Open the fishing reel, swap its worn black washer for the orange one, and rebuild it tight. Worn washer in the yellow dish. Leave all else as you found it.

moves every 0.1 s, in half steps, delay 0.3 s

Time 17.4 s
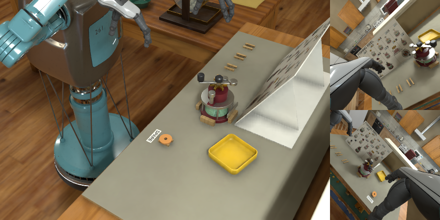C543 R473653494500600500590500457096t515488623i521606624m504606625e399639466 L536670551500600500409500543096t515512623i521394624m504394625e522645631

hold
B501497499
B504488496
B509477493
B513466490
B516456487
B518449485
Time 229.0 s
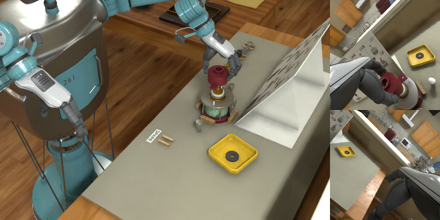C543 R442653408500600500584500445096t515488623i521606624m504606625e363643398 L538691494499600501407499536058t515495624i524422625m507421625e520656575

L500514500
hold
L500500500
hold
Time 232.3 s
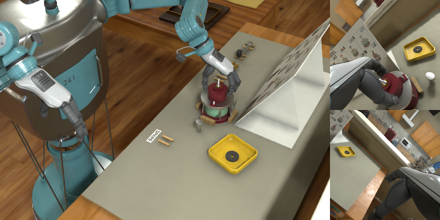C543 R442653408500600500584500445096t515488623i521606624m504606625e363643398 L539701493500600499406500534064t515498624i524419626m507418625e520660575

L500472500t500497500
L500488500
hold
hold
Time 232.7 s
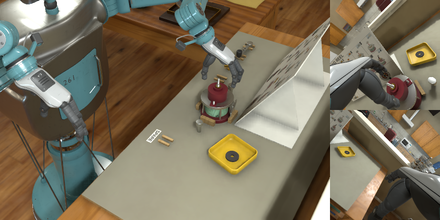C543 R442653408500600500584500445096t515488623i521606624m504606625e363643398 L539691493500600499406500534078t515501624i524408626m507408625e520657575

L488486484500502500500t500497500i500502500m500503500
L474474466500506500500t500491500i500507500m500509500e498476467
L457478446500512500500t500487500i500511500m500512500
L446496431500514500500t500488500i500511500m500512500
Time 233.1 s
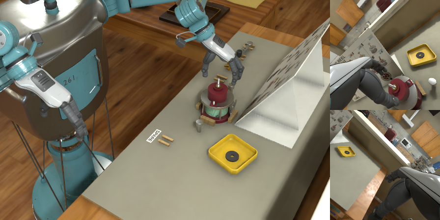C543 R442653408500600500584500445096t515488623i521606624m504606625e363643398 L539691493500600500406500534076t515499624i524408626m507408625e520656573

L443524428500516500500t500489500i500511500m500512500
L450548435500516500500t500490500m500505500
L465572455500516500500t500498500i500506500m500504500
L479586475500516500500t500498500i500504500m500502500e502540488
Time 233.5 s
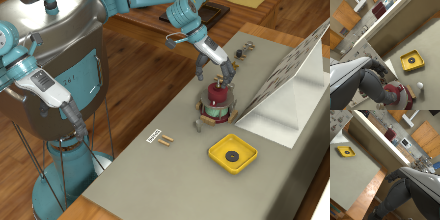C543 R442653408500600500584500445096t515488623i521606624m504606625e363643398 L529688481500600500409500542051t515487624i524420626m507421625e520654561

L491580491500512500500t500501500i499502500m500501500e503536504
L498560498498510500500t501495499i499503499m500502499
L500534500t501500500i500501500m500499500
Lt500496500i500503500m500502500
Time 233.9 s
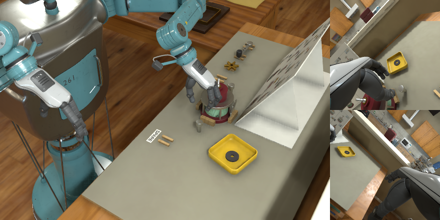C543 R442653408500600500584500445096t515488623i521606624m504606625e363643398 L523703473500600501415500552039t515481624i524427626m507427625e520661557

Lt500499500i500499500m500500501
Lt500496500i500502500m500501500
Lt499500500i500499500
hold
